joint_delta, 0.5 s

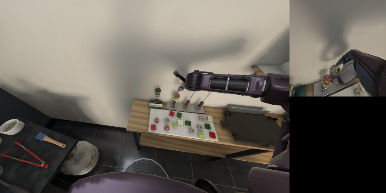R joints 100 44 -115 114 44 -72 130, 551 -153 220, 23 25 -94, 77 -64 2, 20, tips 13 16 105, 13 60 105, 5 38 53, -9 36 47, -18 35 43. Torso joints 769. Base. Head 8 52. Camera 126 8 643, 61 9 -79, 14 -99 0

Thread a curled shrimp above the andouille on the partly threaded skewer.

R471477502472481507512485t501509499i501492499m500500500r500499501l500500500 B500500500
